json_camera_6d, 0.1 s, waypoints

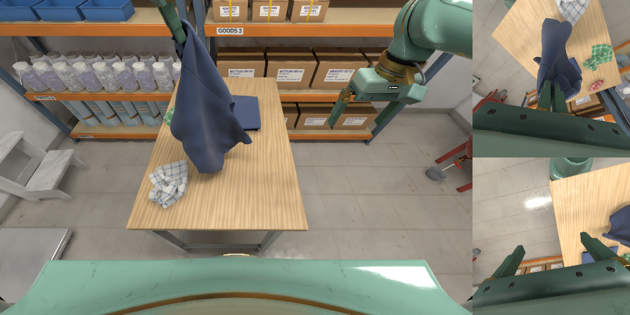R 298 -93 436, 0 57 82, -100 1 -1, 110. L -128 -272 390, 20 42 88, -65 -62 44, 5. Base. Head 0 55. Camera 1502, 0 -57 -82
{"right": {"position": [0.298, -0.093, 0.436], "rotation": [0.017, 0.822, -0.569, -1.000, 0.013, -0.011], "gripper": 0.110}, "left": {"position": [-0.128, -0.272, 0.390], "rotation": [-0.736, 0.660, -0.149, -0.647, -0.620, 0.444], "gripper": 0.005}, "base": [0.000, 0.000, 0.000], "head": [-0.001, 0.959]}

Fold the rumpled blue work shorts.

{"right": {"position": [0.298, -0.102, 0.423], "rotation": [0.025, 0.824, -0.565, -1.000, 0.016, -0.019], "gripper": 0.110}, "left": {"position": [-0.128, -0.282, 0.376], "rotation": [-0.734, 0.663, -0.147, -0.648, -0.619, 0.443], "gripper": 0.000}, "base": [0.000, 0.000, 0.000], "head": [0.014, 0.949]}
